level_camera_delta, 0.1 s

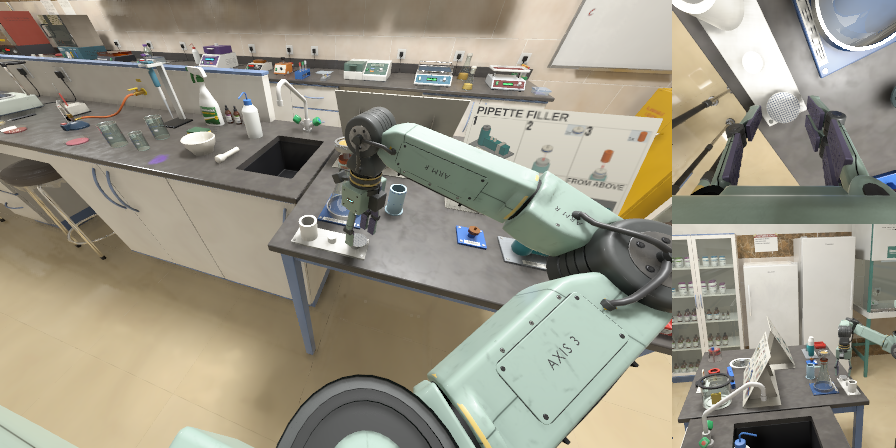R 57 392 393, -1 100 1, 71 0 70, 57. Base. Camera 447, 0 68 73, 100 0 0

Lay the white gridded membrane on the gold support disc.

R499512499500500500500 B500500500
